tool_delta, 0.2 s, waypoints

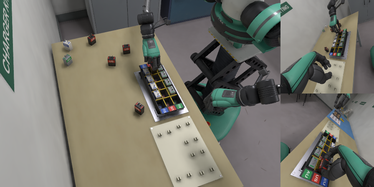R 69 851 812, 0 100 0, 26 0 -97, 36, tips 14 20 125, 23 70 126, 6 72 125, -10 43 55, -22 42 51. L 285 746 484, -4 100 2, 88 5 -47, 13, tips 15 -33 124, 24 -61 126, 6 -61 125, -10 -41 66, -22 -39 60. Base. Camera 1751, 0 80 59, 100 0 0

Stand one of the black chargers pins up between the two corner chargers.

R500498530500499501486t501511498i500495499m500493498r500500500l501500500 L500500500500500500501m500500500r500500500l500500500
